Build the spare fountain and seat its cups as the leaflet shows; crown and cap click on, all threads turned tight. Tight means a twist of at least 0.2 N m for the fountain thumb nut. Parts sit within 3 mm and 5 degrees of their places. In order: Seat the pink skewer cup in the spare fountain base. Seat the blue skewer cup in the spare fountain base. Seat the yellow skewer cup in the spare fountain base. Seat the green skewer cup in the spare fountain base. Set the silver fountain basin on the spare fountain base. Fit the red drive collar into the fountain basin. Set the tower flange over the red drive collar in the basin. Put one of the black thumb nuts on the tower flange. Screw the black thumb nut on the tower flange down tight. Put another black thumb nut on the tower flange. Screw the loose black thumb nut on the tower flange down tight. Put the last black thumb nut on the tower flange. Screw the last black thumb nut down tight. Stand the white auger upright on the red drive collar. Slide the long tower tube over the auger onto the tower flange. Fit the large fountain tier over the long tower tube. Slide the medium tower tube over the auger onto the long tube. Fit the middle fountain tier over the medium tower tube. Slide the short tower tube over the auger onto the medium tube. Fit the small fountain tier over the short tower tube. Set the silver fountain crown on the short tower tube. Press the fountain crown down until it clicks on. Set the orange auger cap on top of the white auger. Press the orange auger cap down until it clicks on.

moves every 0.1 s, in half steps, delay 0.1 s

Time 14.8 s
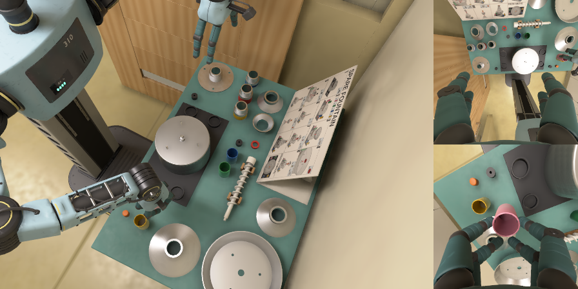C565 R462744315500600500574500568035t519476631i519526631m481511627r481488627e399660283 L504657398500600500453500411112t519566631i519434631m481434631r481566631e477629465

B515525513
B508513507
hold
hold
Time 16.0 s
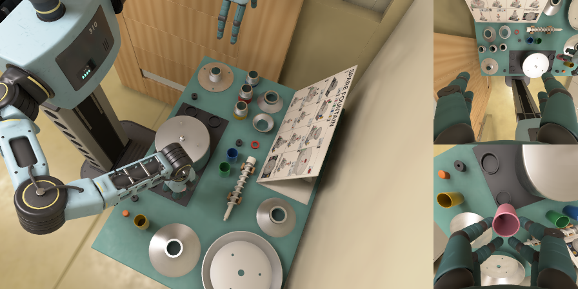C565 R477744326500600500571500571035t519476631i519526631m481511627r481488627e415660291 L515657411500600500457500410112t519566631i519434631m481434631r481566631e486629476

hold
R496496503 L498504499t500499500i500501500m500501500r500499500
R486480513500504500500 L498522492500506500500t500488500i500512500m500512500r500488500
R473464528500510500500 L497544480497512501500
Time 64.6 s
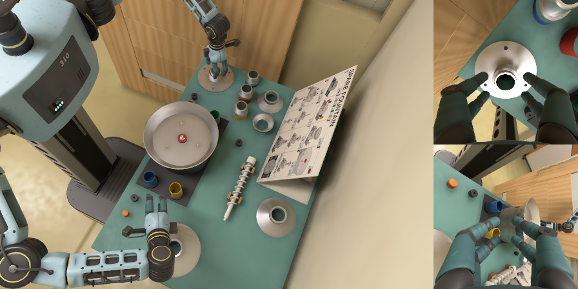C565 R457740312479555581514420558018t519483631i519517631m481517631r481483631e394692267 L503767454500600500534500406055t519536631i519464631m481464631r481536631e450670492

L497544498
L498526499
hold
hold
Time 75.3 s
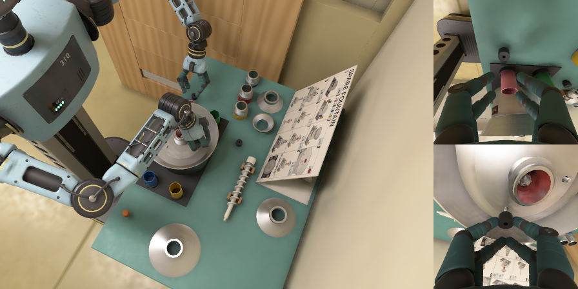C565 R492742365531595503491500600019t519483630i519517631m481506627r481494627e427694303 L481762425487587453595497469034t518525631i519475631m481475631r481525631e444669495

L497526501
hold
hold
hold
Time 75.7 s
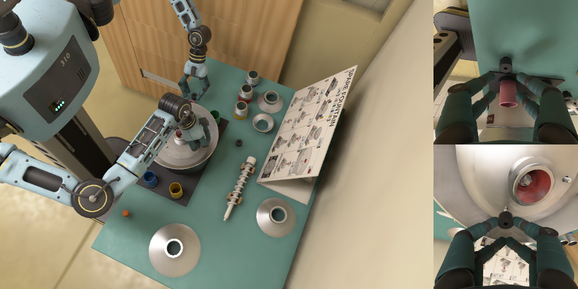C565 R492742365531595503491500600019t519483630i519517631m481506627r481494627e427694303 L481768426487586451597500474034t518525631i519475631m481475631r481525631e448670493

hold
hold
hold
L497498498
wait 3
R498504499502500501500
R497508498504500500500
R497514498
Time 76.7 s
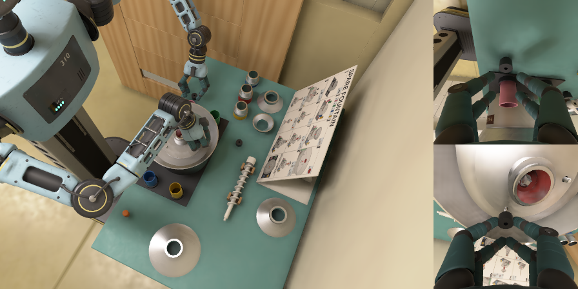C565 R492742365531595503491500600019t519483630i519517631m481506627r481494627e427694303 L481768426487587452597500474034t518525631i519475631m481475631r481525631e448670493

R497518498
R497518501
R498514499
R498508499
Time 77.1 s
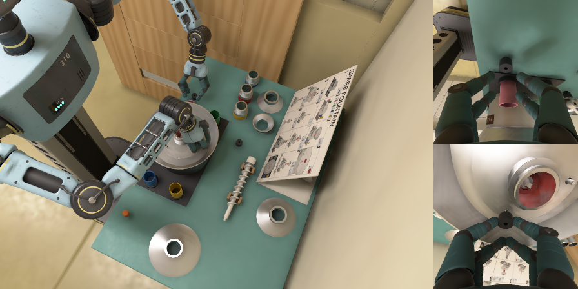C565 R492745365531595504491498600019t519483630i519517631m481506627r481494627e427695303 L481768426487587452597500474034t518525631i519475631m481475631r481525631e448670493

hold
hold
R497500498500516500500t500512496r500506497
R497500496500532500500
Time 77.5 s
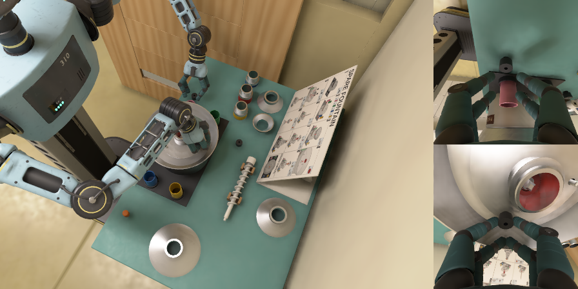C565 R492746365531595504491498600019t519483630i519517631m481506627r481494627e426695303 L481768426487587452597500474034t518525631i519475631m481475631r481525631e448670493

R497500494500544500500t500511497i500481492m500495498r500505498
R497500494500548500500
R497500494500548500500i500482493r500504498
R497500494500546500500t500508498i500486495m500496499r500503499
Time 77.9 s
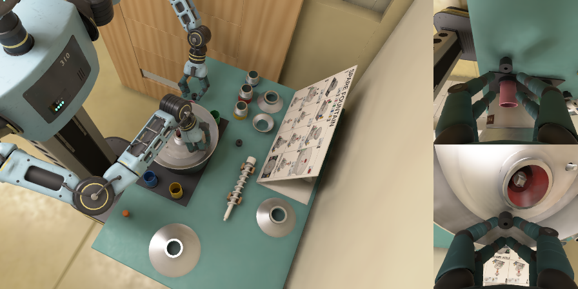C565 R492746364531595497515498599019t518483631i519517631m481506627r481494627e427696306 L481768426487587452597500474034t518525631i519475631m481475631r481525631e448670493

R496500495501534498500t500503499i500495498m500499499r500501499
Rt500499500i500501500m500501500r500499500
Rt500497500i500503500m500503500r500497500
Ri500503500m500503500
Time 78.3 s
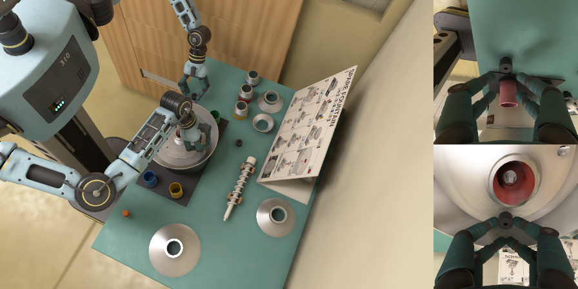C565 R491746364530595492532498595022t518481631i519519631m481507627r481493627e427697308 L481768426487587452597500474034t518525631i519475631m481475631r481525631e448670493

hold
Rt500500499i500501500m500504501r500496501
Rt501500500m500507502r500492502
R498498499498500499500m500509503r500491503
R499498497494504490500t500499501m500508503r500492503
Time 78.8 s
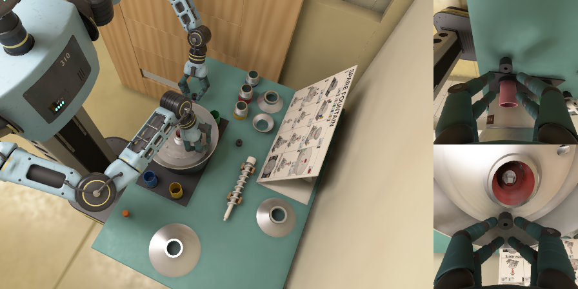C565 R491746364530595492532498595025t518480630i519521631m481512628r481489628e427697308 L481768426487587452597500474034t518525631i519475631m481475631r481525631e448670493

R500496496491508479500m500506502r500494502
R502496497487510470500
R502494497486512467500
R502494497485512466500
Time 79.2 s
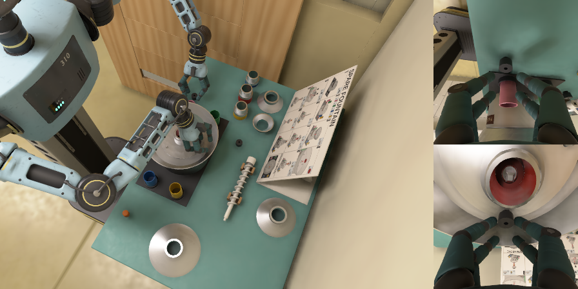C565 R492746363538592487536499593027t518479631i519521631m481520631r481481631e427697308 L481768426487587452597500474034t518525631i519475631m481475631r481525631e448670493

R503494499485512469500r500499500
R508496511489508478500e507494520
R507498525
R485498531
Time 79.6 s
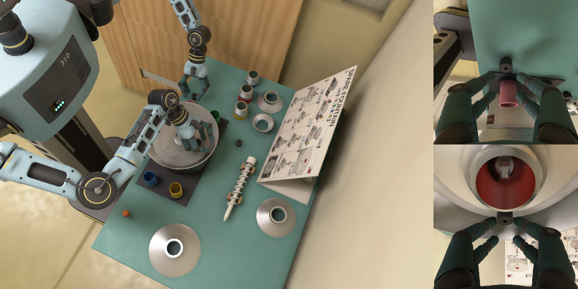C565 R493745363552582477541500591027t518479631i519521631m481520631r481479631e427698309 L481768426487587452597500474034t518525631i519475631m481475631r481525631e448670493

R457498531
R439498519t501504499 L497498498
R436498503t501508498
R462498478t501509497
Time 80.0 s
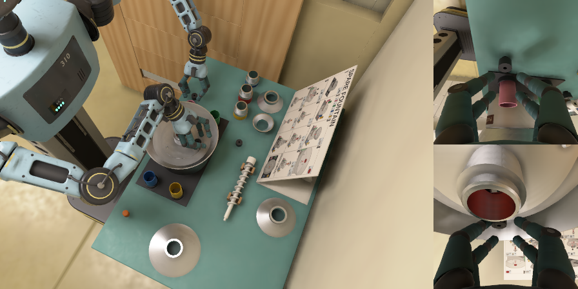C565 R490745367553581476542500591032t518473632i519521631m481520631r481479631e427698311 L481768425487587452597500474034t518525631i519475631m481475631r481525631e448670493

R490500457t500503499
R526500450t500499500
R549500458
R558500478
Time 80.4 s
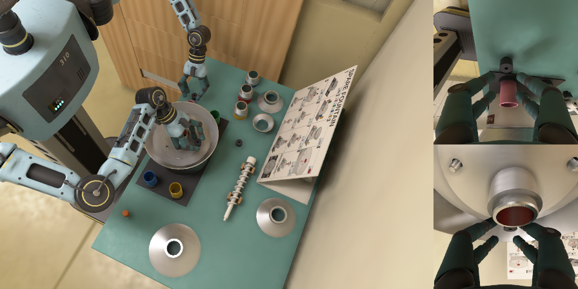C565 R486745363553581476541500591025t519480630i519522631m481520631r481479631e425699306 L481768426487587452597500474034t518525631i519475631m481475631r481525631e448670493

R559500494i500492499
R535500520i500491499
R505498540i500497499
R471498548i500499500
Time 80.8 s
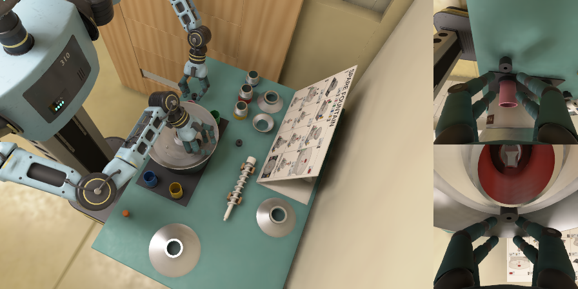C565 R495745361553581476542500591027t519479631i519521631m481520631r481479631e427697308 L481768425487587452597500474034t518525631i519475631m481475631r481525631e448670493

R447498541i500501500 L497498501
R435498521501500498500e494508494
R436498503t501507499
R459498479t500509498
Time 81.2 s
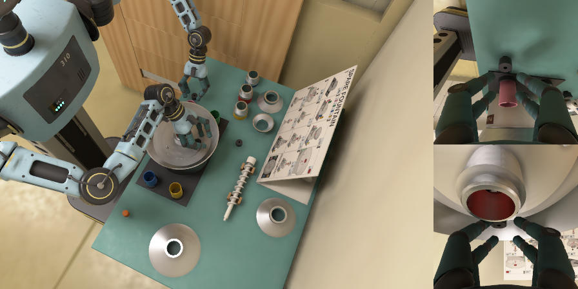C565 R490745367553581476542500591032t518473632i519521631m481520631r481479631e427699311 L481768425487587452597500474034t518525631i519475631m481475631r481525631e448670493

R490500457t500503500
R523500451
R547500457t500499500
R558498478t500499500
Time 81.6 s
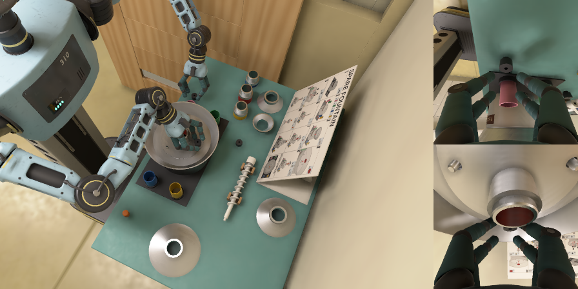C565 R486745363554581476542499591026t519480631i519522631m481520631r481479631e425699306 L481768426487587452597500474034t518525631i519475631m481475631r481525631e448670493

R559500494i500492499
R535500520i500491498
R505498540i500496499
R471498548i500499500
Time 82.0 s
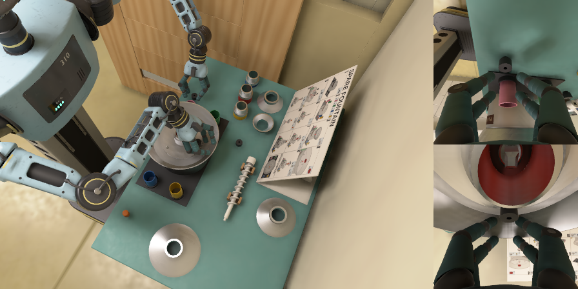C565 R495745361553581476542500591026t519479631i519522631m481520631r481479631e427697308 L481768425487587452597500474034t518525631i519475631m481475631r481525631e448670493

R447498541
R435498521
R436498503t501507498
R459498479t501508498
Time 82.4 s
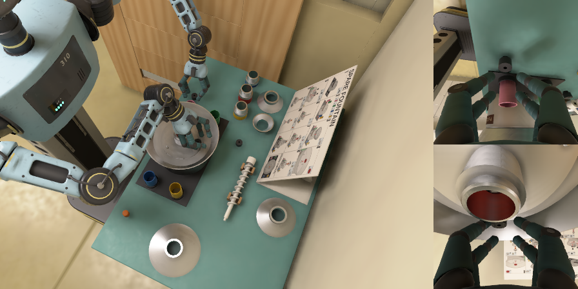C565 R490745367554581476542500591032t518473632i519521631m481520631r481479631e427699311 L481768425487587452597500474034t518525631i519475631m481475631r481525631e448670493

R490500457t500503499
R525500452t500500501e499488469
R550500457
R558498478
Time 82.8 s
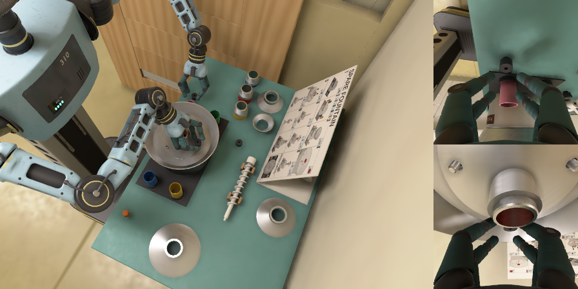C565 R486745363554581476542499591026t519480630i519521631m481520631r481479631e425699306 L481768426487587452597500474034t518525631i519475631m481475631r481525631e448670493

R559500494
R534500521i500491499
R505498540i500497499
R471498548i500499500
